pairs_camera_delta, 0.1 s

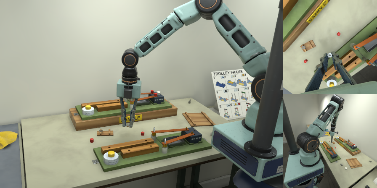R -58 120 1196, -5 93 36, 100 8 -5, 17. Base. Camera 627, 4 -94 -35

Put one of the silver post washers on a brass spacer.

position x=+43 y=+3 z=-28 rotation rx=-0.4 ry=+0.2 rz=-0.5 grip=-7 | base forward=+0 left=+0 turn_left=+0.0
